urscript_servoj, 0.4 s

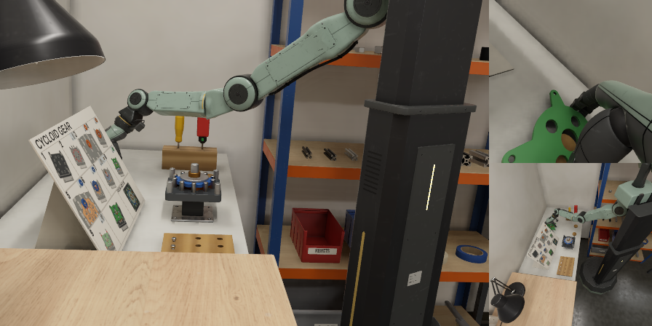R joints -38 46 39 25 -57 -45, 613 526 19, 0 0 -100, 28 96 0, 115, tips 20 -14 147, 31 124 149, 8 124 150, -14 50 70. Torso joints 635. Base. Camera -864 949 487, 81 -52 -26, -52 -85 7
servoj([-0.6597, 0.8023, 0.6848, 0.4417, -0.9878, -0.7823])
rq_move(0)
set_thumb([0.020, -0.014, 0.147])
set_index([0.031, 0.124, 0.149])
set_middle([0.008, 0.124, 0.150])
set_ring([-0.014, 0.050, 0.070])
set_torso([0.635])
set_base([0.000, 0.000, 0.0000])

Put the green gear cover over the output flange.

servoj([-0.6475, 0.7484, 0.8214, 0.4253, -1.0705, -0.7539])
rq_move(26)
set_thumb([0.020, -0.007, 0.149])
set_index([0.030, 0.118, 0.151])
set_middle([0.008, 0.122, 0.150])
set_ring([-0.014, 0.050, 0.069])
set_base([0.000, 0.000, 0.0004])
